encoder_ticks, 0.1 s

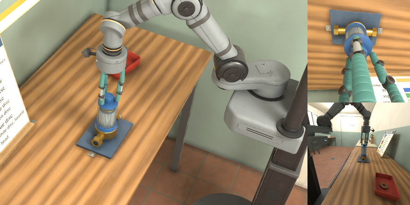R joints -34 11 33 93 -17 63 139, 554 242 199, 0 0 -100, -74 68 0, 51. Torso joints 826. Camera 17 1474 1394, 21 -71 -67, -92 -38 12
1662,2172,2425,3109,1856,2761,3626,51,826

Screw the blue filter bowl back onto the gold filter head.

1662,2172,2425,3109,1855,2761,3627,57,826
